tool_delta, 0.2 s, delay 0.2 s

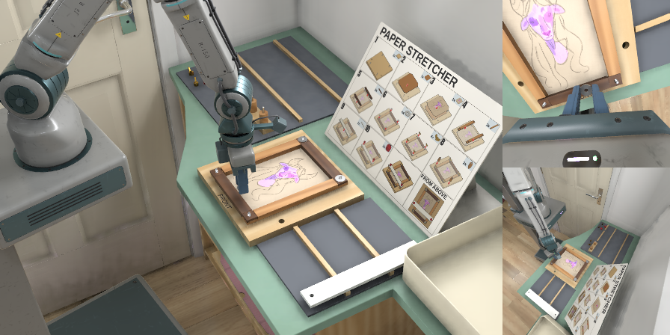R -85 990 1123, 0 100 0, 21 0 -98, 20. Base. Camera 1065, -4 64 76, 100 7 0

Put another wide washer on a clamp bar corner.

R502561509499500500497 B500500500
